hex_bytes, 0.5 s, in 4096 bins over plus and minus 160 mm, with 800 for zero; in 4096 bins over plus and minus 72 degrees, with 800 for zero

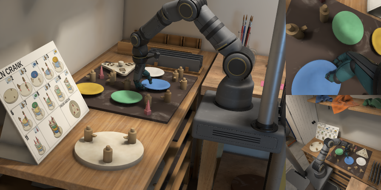R 63 694 1776, 54 74 40, -60 67 -43, 21, tips 13 23 104, 18 56 105, 3 56 106. Base. Camera 1589, 2 39 92, 100 -6 0

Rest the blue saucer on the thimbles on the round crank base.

800800800800800800E2680285F8008017F37FA800784801800800800
